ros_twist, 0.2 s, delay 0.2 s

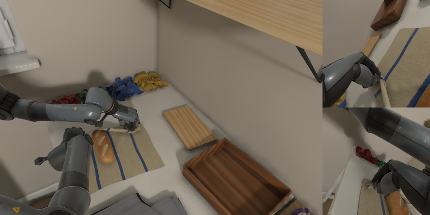R 328 142 41, 10 39 -91, 23 89 41, 0, tips 16 44 121, 24 56 124, 6 57 123, -13 53 121. L 559 144 46, 9 21 -97, -96 28 -3, 0, tips 15 -45 121, 24 -54 124, 6 -54 123, -13 -50 121. Camera 405 -538 740, 31 70 -64, 92 -38 3

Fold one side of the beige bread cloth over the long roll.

right_twist: {linear: {x: 0.001, y: -0.002, z: -0.004}, angular: {x: 0.00, y: 0.00, z: 0.00}}
right_gripper: {position: 0.000}
right_thumb: {thumb_x: 0.000, thumb_y: 0.000, thumb_z: 0.000}
right_index: {index_x: 0.000, index_y: 0.000, index_z: 0.000}
right_middle: {middle_x: 0.000, middle_y: 0.000, middle_z: 0.000}
right_ring: {ring_x: 0.000, ring_y: 0.000, ring_z: 0.000}
left_twist: {linear: {x: -0.002, y: -0.003, z: -0.004}, angular: {x: 0.00, y: 0.01, z: -0.01}}
left_gripper: {position: 0.000}
left_thumb: {thumb_x: 0.000, thumb_y: 0.000, thumb_z: 0.000}
left_index: {index_x: 0.000, index_y: 0.000, index_z: 0.000}
left_middle: {middle_x: 0.000, middle_y: 0.000, middle_z: 0.000}
left_ring: {ring_x: 0.000, ring_y: 0.000, ring_z: 0.000}
